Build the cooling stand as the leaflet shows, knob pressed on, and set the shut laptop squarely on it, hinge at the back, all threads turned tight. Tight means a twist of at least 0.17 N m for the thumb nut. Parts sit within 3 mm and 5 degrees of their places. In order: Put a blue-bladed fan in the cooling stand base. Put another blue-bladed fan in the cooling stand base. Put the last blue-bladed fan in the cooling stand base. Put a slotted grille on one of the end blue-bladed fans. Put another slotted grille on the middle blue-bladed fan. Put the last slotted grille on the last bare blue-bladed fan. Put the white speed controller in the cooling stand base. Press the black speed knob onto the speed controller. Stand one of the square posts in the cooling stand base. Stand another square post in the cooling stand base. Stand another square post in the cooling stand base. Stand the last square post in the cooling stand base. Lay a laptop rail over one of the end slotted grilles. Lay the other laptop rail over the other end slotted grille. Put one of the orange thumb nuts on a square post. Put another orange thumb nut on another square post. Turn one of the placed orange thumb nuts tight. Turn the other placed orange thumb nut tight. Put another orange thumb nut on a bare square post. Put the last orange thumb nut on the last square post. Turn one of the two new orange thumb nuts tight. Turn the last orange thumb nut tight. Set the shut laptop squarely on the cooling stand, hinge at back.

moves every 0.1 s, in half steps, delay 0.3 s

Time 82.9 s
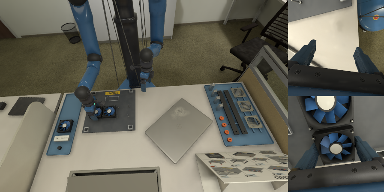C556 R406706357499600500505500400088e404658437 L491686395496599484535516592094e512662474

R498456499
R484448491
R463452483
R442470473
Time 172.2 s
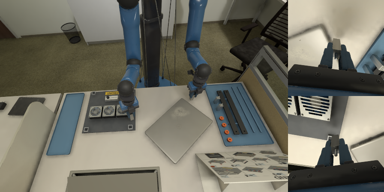C556 R464686343498599489593506537019e468658424 L563693378499600501598501518019e567655455

B458478441
B462479446
B468482455
B475487466
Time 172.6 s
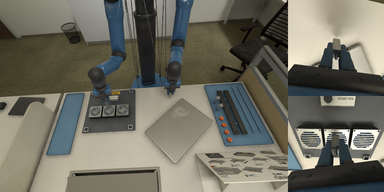C556 R423686368497599489598505520019e442658446 L526693385500600500600500501019e545655460

B485492478
hold
hold
hold
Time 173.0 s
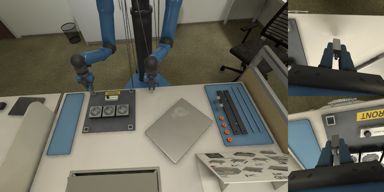C556 R394686393496599489600505507019e424658467 L498692396500600500599500487019e528655466

hold
hold
hold
hold
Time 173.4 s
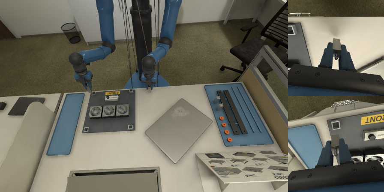C556 R392686395495599490600506505019e423658469 L497693396500600501599500485019e526655467

hold
L498500499
R501504503501500498500 L476496502500496500500
R499508506504502498500 L449490508500492500500
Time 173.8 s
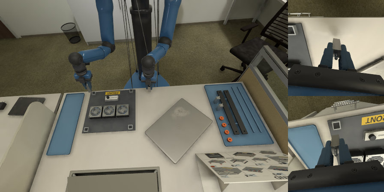C556 R392685396495599489600505505019e423658470 L496693396500600500599500485019e526655467

R498510508 L428488509500490500500
R496510507504502498500 L416488509500488500500
R499516506506502497500 L409486510500486500500
R502520504509500496500 L409486510499486502500
